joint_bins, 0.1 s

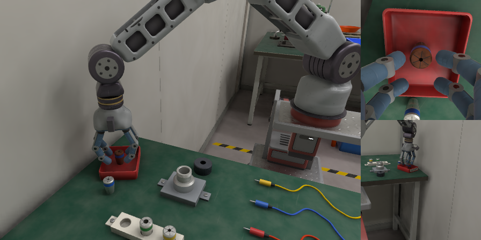R joints 48 51 75 0 54 -169, 758 -508 807, 0 1 -100, -50 87 0, 34, tips 18 -25 147, 18 25 146, -18 24 147, -18 -24 146. Torso joints 336. Base. Camera 1200 -150 1213, -82 -33 -48, -38 93 1

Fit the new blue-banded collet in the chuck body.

127 125 125 128 134 127 68 128 128 128 128 128 128 128 128 128 128 128 128 128 128 128 128
